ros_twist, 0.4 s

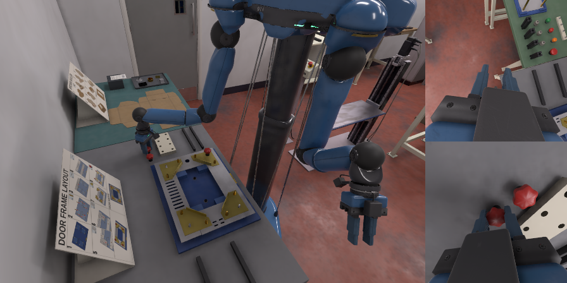R 321 -517 27, 1 0 -100, -97 -25 -1, 33. L 395 446 285, 48 33 -81, 57 -82 0, 30. Base. Camera 874 281 861, -64 -43 -64, -58 81 3

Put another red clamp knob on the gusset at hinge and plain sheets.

right_twist: {linear: {x: 0.000, y: 0.004, z: 0.078}, angular: {x: 0.00, y: 0.00, z: 0.01}}
right_gripper: {position: 0.000}
left_twist: {linear: {x: 0.000, y: 0.000, z: 0.000}, angular: {x: 0.00, y: 0.00, z: 0.00}}
left_gripper: {position: 0.030}
cmd_vel: {linear: {x: 0.000, y: 0.000}, angular: {z: 0.000}}
